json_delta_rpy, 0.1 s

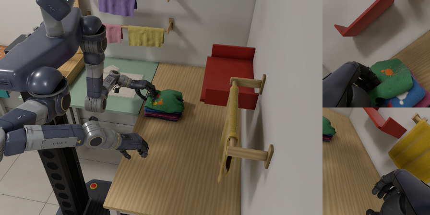R 358 -211 1113, 11 10 -99, 76 63 14, 30, tips 15 24 124, 21 69 125, 4 69 125, -13 70 122, -28 72 109. L 286 411 895, 57 0 -82, -82 0 -57, 40, tips 15 -19 124, 21 -74 125, 4 -74 125, -13 -75 122, -27 -77 109. Base. Camera 591 -945 1982, -13 75 -64, 99 17 0

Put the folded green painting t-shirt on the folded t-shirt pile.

{"left": {"position": {"x": -5.0, "y": 0.3, "z": -0.2}, "rotation": {"roll": 0.1, "pitch": 0.8, "yaw": 0.0}}}
